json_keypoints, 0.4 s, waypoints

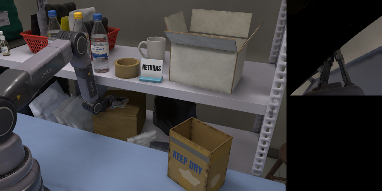R 449 433 82, 81 51 -29, -35 82 46, 1. Camera 144 -581 640, 33 83 -45, 93 -37 0
{"arm": {"points": [351.8, 371.9, 116.3, 452.7, 424.4, 76.7, 445.3, 441.6, 86.4]}}

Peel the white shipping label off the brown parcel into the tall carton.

{"arm": {"points": [347.3, 371.2, 102.7, 451.0, 425.7, 74.9, 441.8, 442.5, 80.5]}}
